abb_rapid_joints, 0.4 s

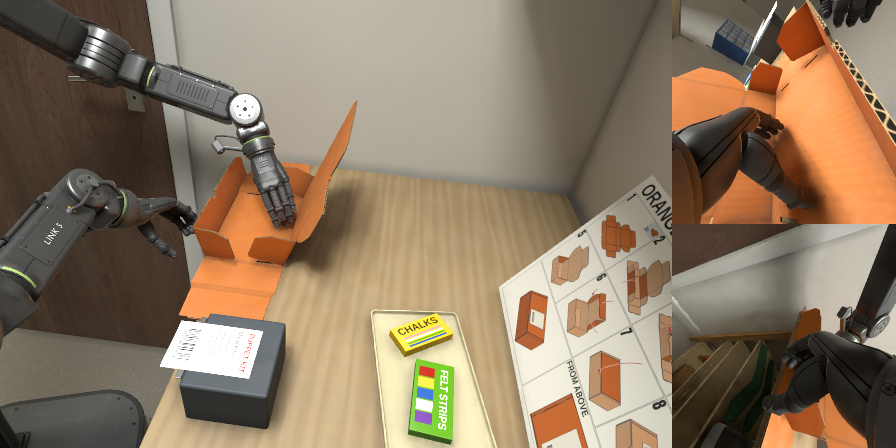R joints 22 18 -79 102 -18 -57 13, 386 65 872, 56 -19 -81, 39 92 5, 50, tips 13 8 105, 18 70 105, 3 71 106, -10 71 102, -23 73 92. L joints 39 29 -50 60 88 -52 -87, 568 153 865, 25 -5 -97, -9 99 -7, 81, tips 11 11 102, 18 -89 104, 4 -90 105, -10 -90 102, -23 -87 86. Torso joints 863. Base. Camera 482 -645 1442, 21 77 -60, 97 -21 7
T_ROB_R: MoveAbsJ [22.0,17.7,-78.6,102.4,-18.3,-57.2,12.5], vmax, fine, tool0;
T_ROB_R: g_MoveTo 49.6;
T_ROB_R: Set_thumb [12.6,8.4,104.6];
T_ROB_R: Set_index [17.5,70.2,105.5];
T_ROB_R: Set_middle [3.3,70.8,105.5];
T_ROB_R: Set_ring [-10.4,71.0,102.5];
T_ROB_R: Set_little [-22.7,72.8,92.1];
T_ROB_L: MoveAbsJ [38.9,28.6,-49.7,60.4,87.7,-51.7,-86.7], vmax, fine, tool0;
T_ROB_L: g_MoveTo 80.6;
T_ROB_L: Set_thumb [11.3,11.3,101.9];
T_ROB_L: Set_index [17.8,-88.8,104.1];
T_ROB_L: Set_middle [3.5,-89.9,105.1];
T_ROB_L: Set_ring [-10.4,-90.2,102.3];
T_ROB_L: Set_little [-23.2,-86.9,86.3];
Set_torso [863.3];
Set_base [0.0,0.0,0.0];

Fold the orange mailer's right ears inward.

T_ROB_R: MoveAbsJ [25.4,18.8,-76.5,102.8,-9.4,-56.5,10.2], vmax, fine, tool0;
T_ROB_R: g_MoveTo 49.7;
T_ROB_R: Set_thumb [12.7,8.1,104.6];
T_ROB_R: Set_index [17.5,70.3,105.5];
T_ROB_R: Set_middle [3.2,70.2,105.5];
T_ROB_R: Set_ring [-10.4,70.9,102.5];
T_ROB_R: Set_little [-23.6,73.8,92.1];
T_ROB_L: MoveAbsJ [38.4,27.2,-48.2,56.5,91.0,-52.3,-91.8], vmax, fine, tool0;
T_ROB_L: g_MoveTo 73.1;
T_ROB_L: Set_thumb [16.1,6.1,103.0];
T_ROB_L: Set_index [17.8,-88.9,104.1];
T_ROB_L: Set_middle [3.6,-89.2,104.8];
T_ROB_L: Set_ring [-10.5,-90.3,102.3];
T_ROB_L: Set_little [-24.0,-88.5,84.7];
Set_torso [862.4];
Set_base [0.1,0.0,0.0];
